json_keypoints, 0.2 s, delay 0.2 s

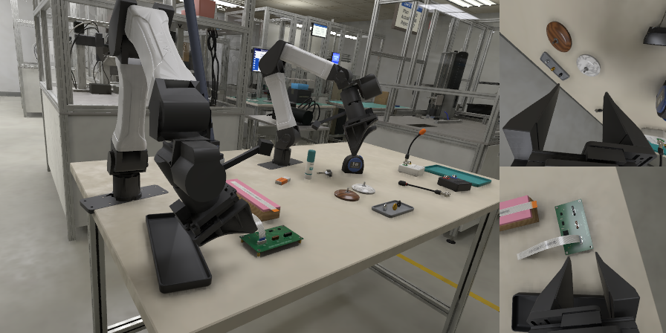R 417 -245 67, 14 52 -84, 97 -23 2, 42. L 322 322 113, 57 -12 -81, -35 86 -37, 75. Camera 772 -628 330, -65 70 -29, 70 70 10
{"right": {"points": [399.8, -306.7, 168.3, 386.4, -237.4, 66.4, 446.7, -251.8, 67.5]}, "left": {"points": [253.3, 336.5, 210.7, 305.2, 362.8, 95.5, 338.3, 281.1, 130.9]}}

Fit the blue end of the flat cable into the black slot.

{"right": {"points": [401.8, -303.6, 165.4, 388.3, -234.3, 63.5, 448.5, -248.8, 64.5]}}
